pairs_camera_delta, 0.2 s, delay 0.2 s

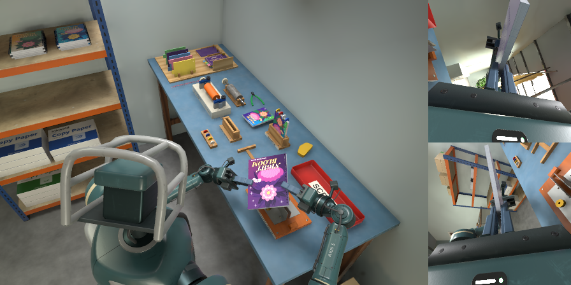R 249 152 1021, -67 -33 67, 48 49 73, 8. L 136 152 1095, 80 11 -59, -48 -49 -73, 8. Base. Camera 1898, 0 -71 -71

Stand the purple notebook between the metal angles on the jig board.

R: position x=+0 y=+0 z=+0 rotation rx=+0.0 ry=+0.2 rz=+0.1 grip=-7 | L: position x=+0 y=+0 z=+0 rotation rx=-0.1 ry=+0.1 rz=-0.1 grip=+28 | base forward=+0 left=+0 turn_left=+0.0
